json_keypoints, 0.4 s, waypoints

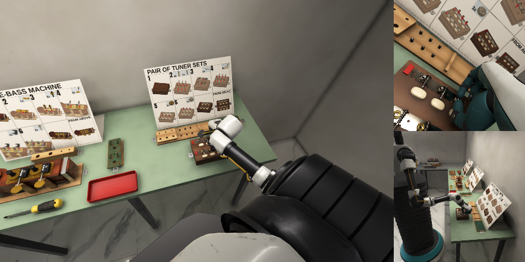R 409 -430 44, 0 0 -100, 92 -38 0, 0, tips 18 34 106, 19 54 108, 6 44 68, -10 42 60, -22 41 55. Base. Head -38 52. Camera 49 -51 747, 49 -38 -78, -62 -79 0
{"arm": {"points": [408.9, -429.3, 163.9, 400.0, -425.8, 43.9, 418.5, -433.5, 43.9], "thumb": [17.6, 34.5, 106.5], "index": [18.7, 54.1, 108.4], "middle": [6.4, 44.0, 67.6], "ring": [-9.8, 41.8, 59.8], "little": [-21.8, 40.6, 54.7]}, "base": [0.0, 0.0, 0.000], "head": [-0.666, 0.899]}

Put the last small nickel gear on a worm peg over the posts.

{"arm": {"points": [409.8, -429.8, 164.6, 400.9, -426.2, 44.6, 419.7, -434.0, 44.7], "thumb": [17.8, 37.5, 105.4], "index": [18.7, 51.1, 106.5], "middle": [6.3, 43.2, 67.3], "ring": [-9.8, 41.9, 59.7], "little": [-21.5, 40.6, 54.9]}, "base": [0.0, -0.1, 0.000]}
